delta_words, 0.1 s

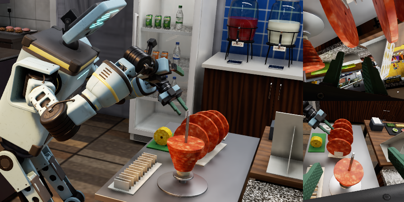R 73 355 1425, 50 43 75, 86 -36 -36, 110. L 182 626 1848, 62 60 -51, 78 -41 46, 32. Base. Camera 869, 2 30 95, 100 -5 0

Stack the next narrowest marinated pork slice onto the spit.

R right 0 L right 18 up 2 away 39 tipnear 1 ccw 10 tipleft 12 B500500500
